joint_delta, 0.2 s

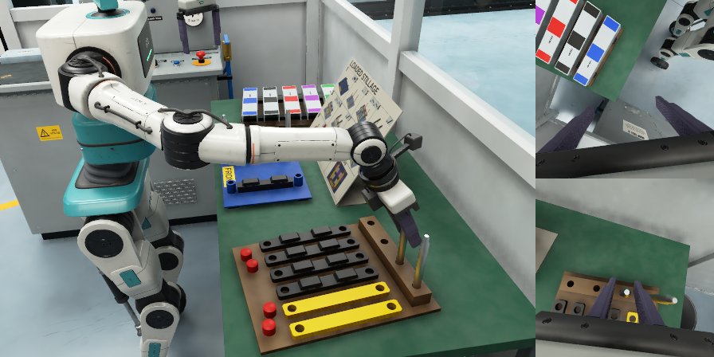R joints 83 50 -87 49 -87 59 -12, 679 -467 937, 45 7 -89, 17 -98 1, 38. L joints 93 106 -70 117 100 -111 -41, 260 501 1072, 0 0 -100, -81 -59 0, 128. Torso joints 395. Base. Camera 336 -1135 1539, 7 84 -55, 99 -11 -4

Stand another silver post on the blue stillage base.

R500500500500500500500462 B500500500
